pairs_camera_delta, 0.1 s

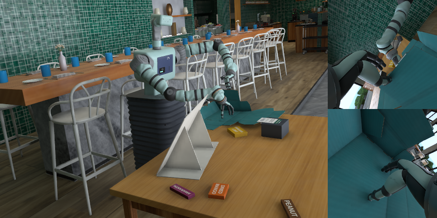R 411 41 2104, 10 96 26, 76 -24 60, 75, tips 12 -2 105, 17 81 106, 4 90 105. L 440 -138 2152, 12 95 -29, 48 20 85, 29, tips 13 -19 104, 18 -61 105, 3 -61 105. Base. Camera 642, -10 -96 -26

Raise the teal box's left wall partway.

R: position x=-2 y=+13 z=+1 rotation rx=-0.6 ry=-0.1 rz=+1.1 grip=-14 thumb thumb_x=+1 thumb_y=+10 thumb_z=+1 index index_x=+0 index_y=-8 index_z=+1 middle middle_x=-1 middle_y=-5 middle_z=+2 | L: position x=+19 y=-31 z=-2 rotation rx=+1.0 ry=+0.0 rz=-0.2 grip=+3 thumb thumb_x=+1 thumb_y=+3 thumb_z=+0 index index_x=+0 index_y=-3 index_z=+0 middle middle_x=+0 middle_y=-3 middle_z=+0 | base forward=+0 left=+0 turn_left=+0.0
